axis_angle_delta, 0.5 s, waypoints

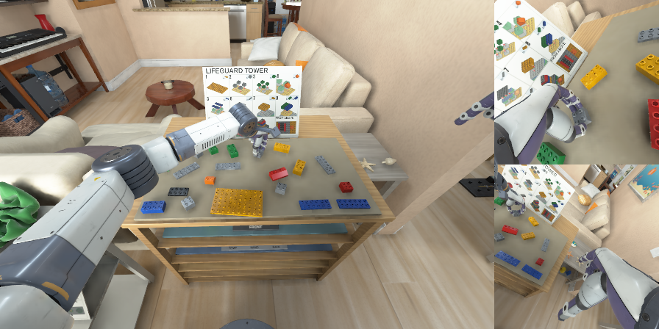R 391 -420 328, 0 0 -100, 100 0 0, 72, tips 15 -12 123, 15 105 124, 6 44 74, -10 40 66, -21 39 60. L 697 -47 36, 0 0 -100, -89 46 0, 28, tips 15 -25 124, 24 -67 125, 7 -68 125, -10 -40 62, -21 -39 55. Base. Head 0 45. Camera 131 0 521, 71 0 -71, 0 -100 0

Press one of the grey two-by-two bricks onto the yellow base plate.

right position: 0.0 0.0 0.0; gripper: 7.2; thumb: 0.0 0.0 0.0; index: 0.0 0.0 0.0; middle: 0.0 0.0 0.1; ring: 0.0 0.0 0.0; little: 0.0 0.0 0.0
left position: -0.7 0.2 1.4; rotation: 0.03 0.08 1.00 1.0; gripper: 1.3; thumb: 0.0 -0.7 -0.2; index: -0.1 0.4 -0.1; middle: 0.0 0.4 -0.1; ring: 0.0 -0.1 -0.4; little: 0.0 -0.2 -0.3
base: 0.0 0.0 0.0
